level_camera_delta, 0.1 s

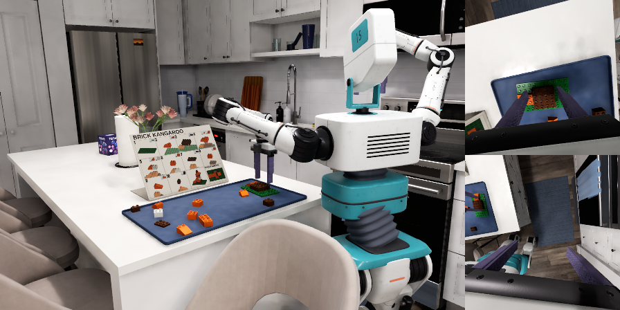R 594 104 1661, 0 100 0, 94 0 34, 128. L 127 469 1608, 0 100 1, 56 1 -83, 75. Base. Camera 527, -1 22 98, 100 2 0

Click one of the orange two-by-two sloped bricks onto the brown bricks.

R500500500 L474498488500488500474 B500500500
